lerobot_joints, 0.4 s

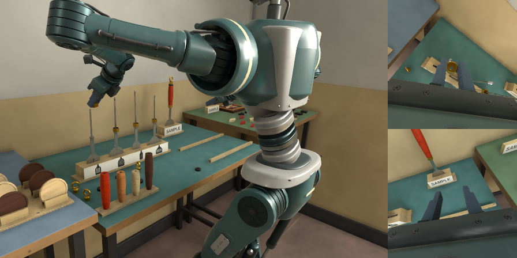R joints 32 78 -61 129 -1 -54 87, 474 -331 207, 87 -7 -50, -9 -100 0, 42. L joints 112 58 -121 121 50 -63 -80, 523 271 282, 66 11 -74, 35 -92 18, 22. Torso joints 426. Base. Camera -373 782 502, 62 -72 -30, -75 -66 4
{"right_j1.pos": 31.7, "right_j2.pos": 78.2, "right_j3.pos": -61.1, "right_j4.pos": 128.9, "right_j5.pos": -0.7, "right_j6.pos": -53.5, "right_j7.pos": 87.4, "right_grip.pos": 39, "left_j1.pos": 112.4, "left_j2.pos": 58.5, "left_j3.pos": -121.4, "left_j4.pos": 120.6, "left_j5.pos": 50.0, "left_j6.pos": -63.1, "left_j7.pos": -80.2, "left_grip.pos": 20, "t1.pos": 425.6, "forward.pos": 0.0, "left.pos": 0.0, "turn_left.pos": 0.0}

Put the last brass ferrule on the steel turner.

{"right_j1.pos": 31.7, "right_j2.pos": 78.2, "right_j3.pos": -61.1, "right_j4.pos": 128.9, "right_j5.pos": -0.7, "right_j6.pos": -53.5, "right_j7.pos": 87.4, "right_grip.pos": 39, "left_j1.pos": 111.7, "left_j2.pos": 57.8, "left_j3.pos": -121.2, "left_j4.pos": 118.3, "left_j5.pos": 50.4, "left_j6.pos": -61.8, "left_j7.pos": -81.3, "left_grip.pos": 0, "t1.pos": 425.6, "forward.pos": 0.0, "left.pos": 0.2, "turn_left.pos": 0.0}
